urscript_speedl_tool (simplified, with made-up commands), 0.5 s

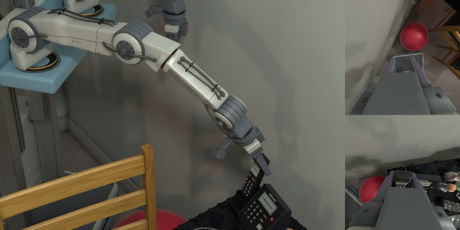R 273 937 1082, 46 87 19, 38 0 -92, 46. L 28 818 1443, 2 100 0, -28 1 -96, 42. Camera 1085, 2 58 81, 100 -3 0

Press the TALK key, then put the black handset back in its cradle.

right: speedl(in_tool([0.056, -0.016, -0.100, 0.03, -0.05, 0.08]), a=5)
right: rq_move(142)
left: speedl(in_tool([0.052, 0.051, -0.083, 0.10, 0.27, 0.58]), a=5)
left: rq_move(255)
